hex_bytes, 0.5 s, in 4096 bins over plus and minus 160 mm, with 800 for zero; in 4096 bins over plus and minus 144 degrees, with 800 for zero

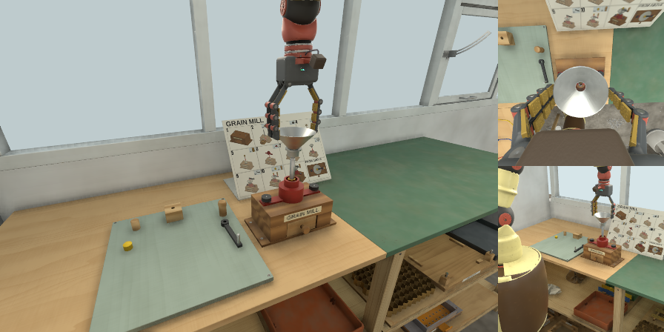R 116 154 598, 1 100 -1, 92 0 38, 109. Base. Camera 428, -1 38 92, 100 2 0

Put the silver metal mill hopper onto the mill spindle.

805806A8F8008008003E8800800800
